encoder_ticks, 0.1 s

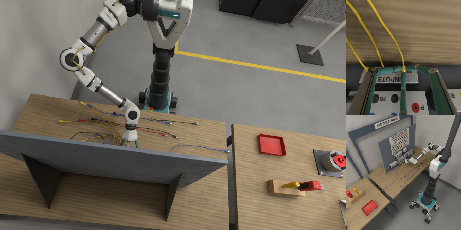R joints 71 35 -117 99 9 -57 46, 683 -107 855, 71 2 -70, 33 87 36, 13, tips 0 -11 199, 9 8 198, -13 8 199. Torso joints 456. Base. Camera 911 23 1964, -45 7 -89, -10 99 13
2851,2450,720,3174,2150,1398,2573,13,0,-11,199,9,8,198,-13,8,199,456,0,0,2048

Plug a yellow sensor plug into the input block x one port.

2853,2445,723,3163,2159,1406,2567,0,0,-3,197,2,-4,194,-14,7,200,456,0,0,2048
